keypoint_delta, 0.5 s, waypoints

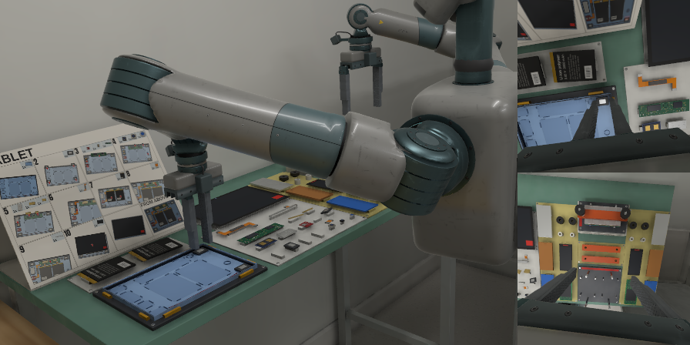R 279 348 1715, 0 100 0, 76 0 65, 128. L -170 518 1208, 0 100 0, 71 0 71, 28. Base. Camera 548, -2 29 96, 100 8 0

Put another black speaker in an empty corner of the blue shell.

R502499499500500500500500500 L693483485505499506497500498 B500500500
